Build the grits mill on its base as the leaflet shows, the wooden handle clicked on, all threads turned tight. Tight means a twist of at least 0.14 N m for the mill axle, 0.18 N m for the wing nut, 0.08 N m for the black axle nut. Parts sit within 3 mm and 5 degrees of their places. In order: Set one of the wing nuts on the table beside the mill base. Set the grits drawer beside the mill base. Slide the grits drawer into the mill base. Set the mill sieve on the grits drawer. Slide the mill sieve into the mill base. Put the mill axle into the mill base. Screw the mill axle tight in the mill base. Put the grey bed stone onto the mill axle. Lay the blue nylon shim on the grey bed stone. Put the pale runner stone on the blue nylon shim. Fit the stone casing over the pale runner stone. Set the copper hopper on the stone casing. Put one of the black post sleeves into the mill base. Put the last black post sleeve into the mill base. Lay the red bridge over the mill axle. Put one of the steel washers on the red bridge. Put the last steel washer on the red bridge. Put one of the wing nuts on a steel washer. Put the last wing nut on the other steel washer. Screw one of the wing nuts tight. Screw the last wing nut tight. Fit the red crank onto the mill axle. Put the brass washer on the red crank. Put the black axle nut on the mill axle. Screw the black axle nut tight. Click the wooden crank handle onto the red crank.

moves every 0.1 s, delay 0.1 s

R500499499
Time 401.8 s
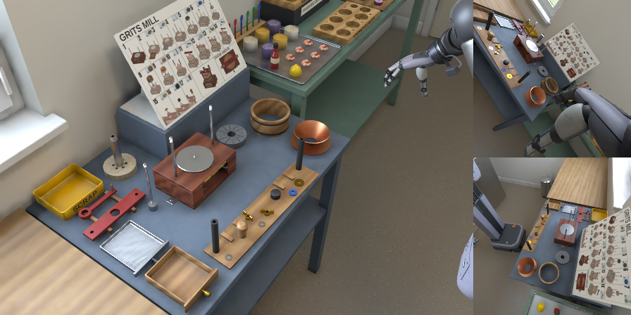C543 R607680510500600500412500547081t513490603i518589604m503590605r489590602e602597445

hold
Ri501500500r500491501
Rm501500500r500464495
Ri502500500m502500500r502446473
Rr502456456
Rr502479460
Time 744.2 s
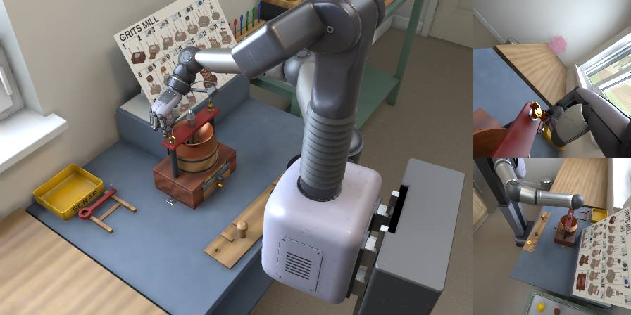C543 R450699489488598487435482426000t518537568i514542605m505537562r492534556e535649485

R526500496
R521500484
R512500475
R500498473i500497499
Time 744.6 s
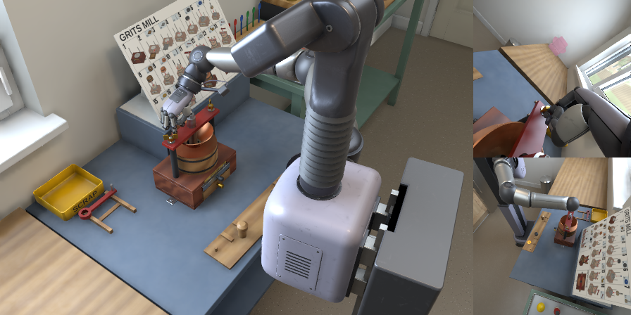C543 R456699489488598487435482426000t518537568i514542605m505537562r492534556e541649486

R487499476i500498499
R478499485e484502501
R474500497e475503500
R478500509i499504502e475503500
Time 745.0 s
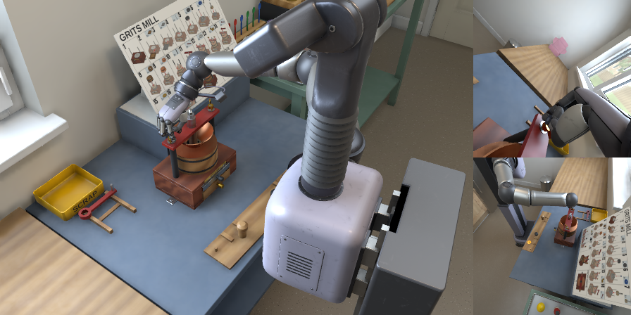C543 R453699482489598487435483426000t518537568i515536603m505537562r492534556e542649486

R485500519e479502499
R496500524i499504502e488502499
R508500523
R519500516
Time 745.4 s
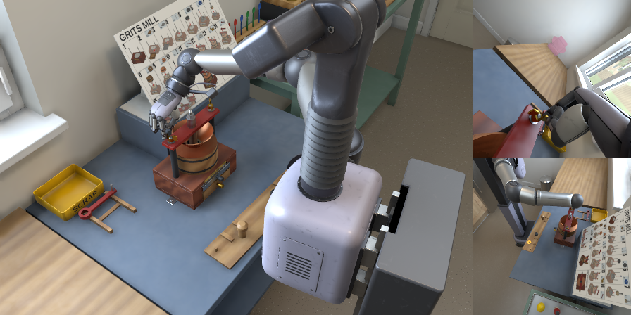C543 R449699487489598487435482426000t518537568i514542605m505537562r492534556e535649485

R526499505
R525499493i500498499
R519499482i501497499
R508499475
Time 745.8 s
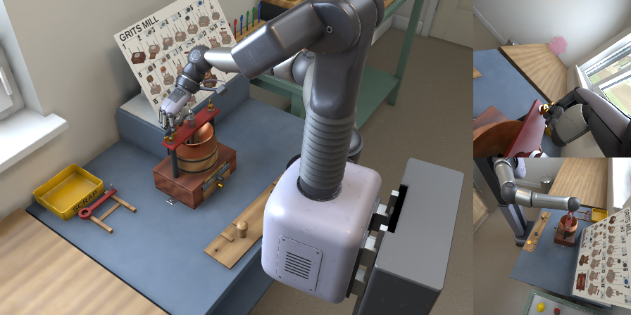C543 R456700489488598487435483426000t518537568i514540605m505537562r492534556e540650486

R496499473
R484500478i500501500
R477500488
R475500500i499504501
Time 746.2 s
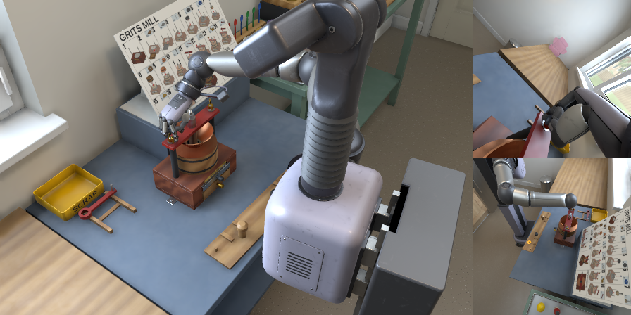C543 R455700482489598487435483426000t518537568i515536603m505537562r492534556e543649486

R479500512i498506502
R488500521
R500499525i499505502
R512500522
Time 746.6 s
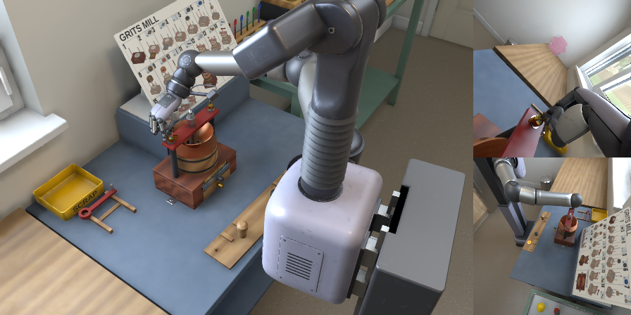C543 R449700486489598487435483426000t518537568i514541605m505537562r492534556e536649485

R521500513
R525500501
R524499489i500498499
R517499479i500497499
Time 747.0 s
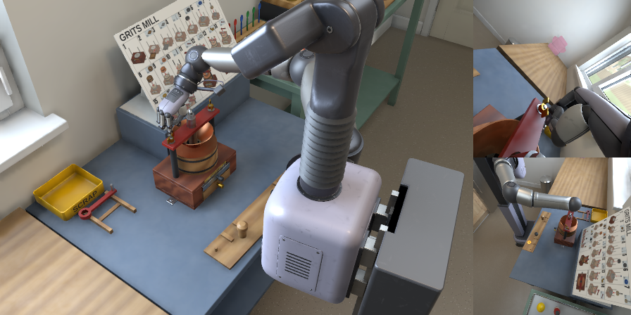C543 R454700490488598487434482427000t518537568i514546606m505537562r492534556e538649486

R507499471i500497499
R494499473i500497499
R481500480i500497499
R475501492e479503501
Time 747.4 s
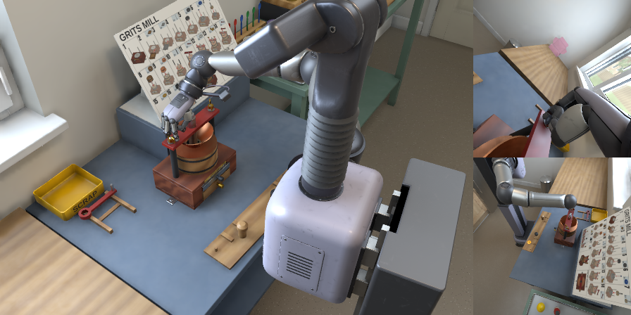C543 R456700483488598487435483426000t518537568i515538604m505537562r492534556e544649486

R475500505i500499500
R481500515i499502501
R491500523
R503500524i499504501
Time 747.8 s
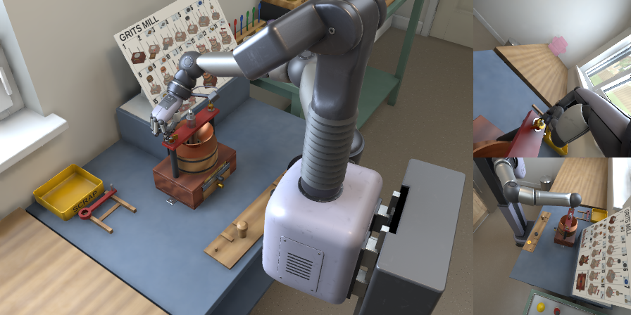C543 R449700484489598487435483426000t518537568i515538604m505537562r492534556e537650486

R515500521i499502501
R523499510i499502500
R527499496
R523499484i500499500
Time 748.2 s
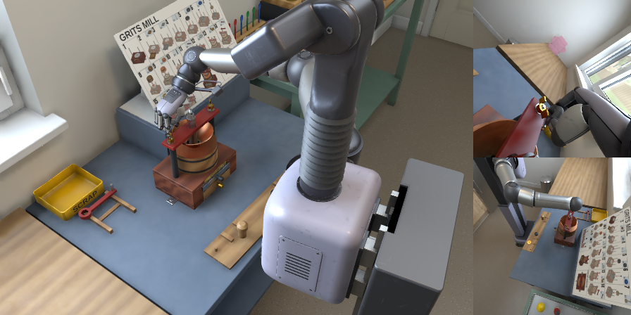C543 R453700490488598487435482426000t518537568i514545606m505537562r492534556e537650486

R514499476i500497499
R504499474i500498500
R494499478i500498500
R486500484i500499500
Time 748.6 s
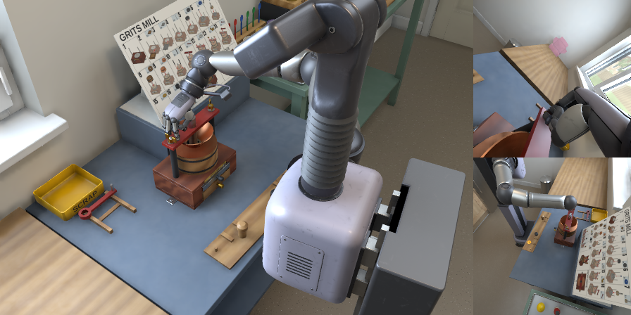C543 R457700485488598487435483426000t518537568i515539604m505537562r492534556e544649486

R483500490i500501500
R483499495i500502501
R484499499i499507502
R485499501
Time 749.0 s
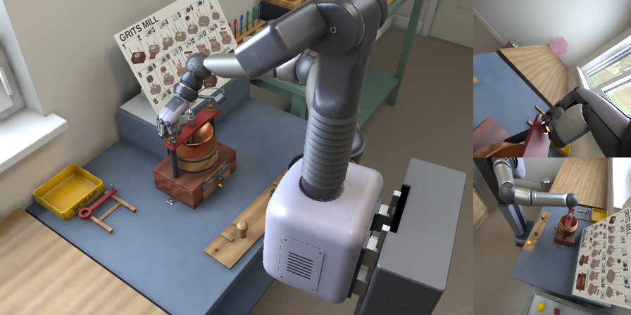C543 R454700482489598487435483426000t518536568i516533602m505537562r492534556e541649486

Ri498509503
Ri498510503
Ri497511504
Ri497512504
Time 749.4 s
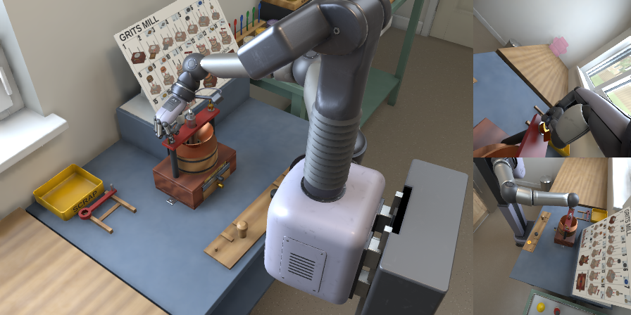C543 R452700482489599487435483426000t518536568i516533602m505537562r492534556e539649486

Ri497513504
R493499501
R496498499i497515505
R500496496i496516505
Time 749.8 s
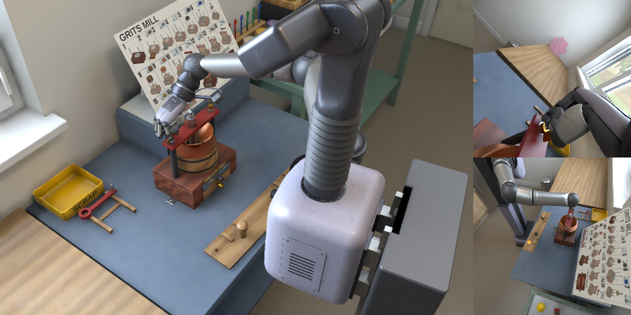C543 R452700482489599487435483426000t518536568i516534602m505537562r492534556e539649486

R502491495i496516505
R502484494i497514504
R502480496i497514503
R501481497i498510502
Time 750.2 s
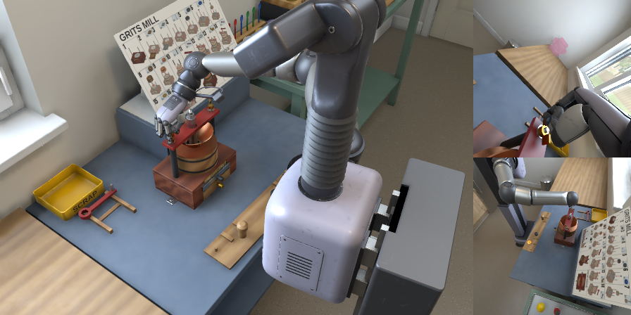C543 R453698481488598487435483426000t518537568i514544606m505537562r492534556e541649486

R502487499i499500500
Ri501495499
Ri501493498
hold
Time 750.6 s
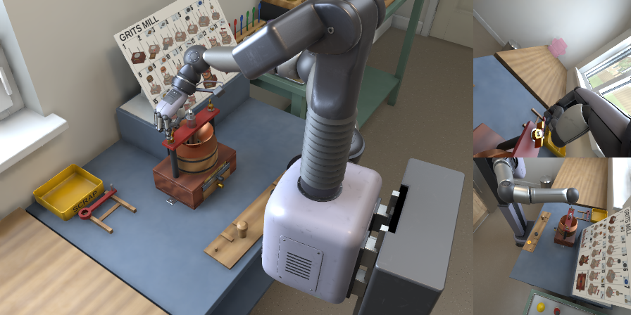C543 R454694481489598487435483426000t518537568i514544606m505537562r492534556e542647486

hold
R501493500
R504488503500501500500
R510486510500503500500
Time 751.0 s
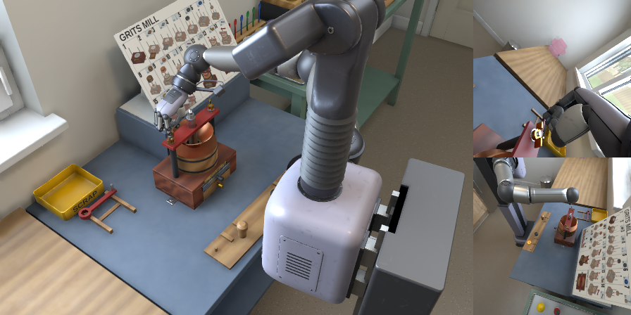C543 R454693481489598487435483426000t518537568i514540604m505537562r492534556e542647486

R518488518500506500500
R527490528500509500500
R535491537500511500500
R543491546500514500500
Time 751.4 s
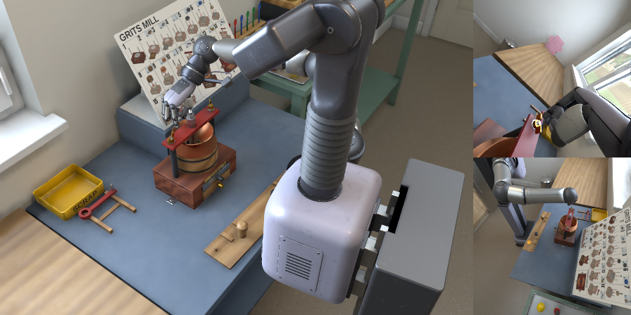C543 R459689487488598488430482431000t518537568i514540604m505537562r492534556e547647485

R547493554500515500500
R546498560500513499500
R542504561500509499500
R533508556
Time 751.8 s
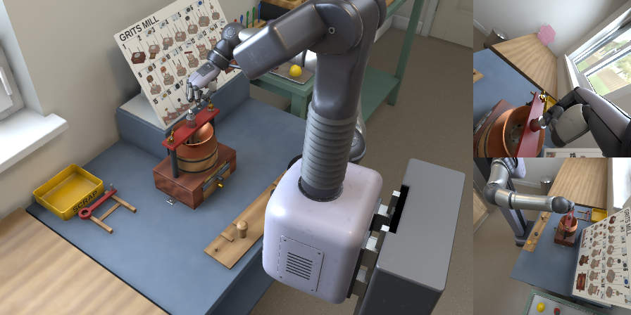C543 R473688504486598489421482442000t518537568i514540604m505537562r492534556e557648484

R526511547501503500500
R517513532
R510514519
R505511508
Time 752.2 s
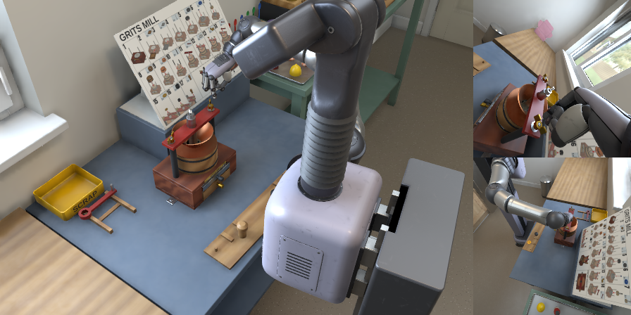C543 R481691519485598490419482445000t518537568i514540604m505537562r492534556e555648484

hold
hold
hold
hold
R500505500
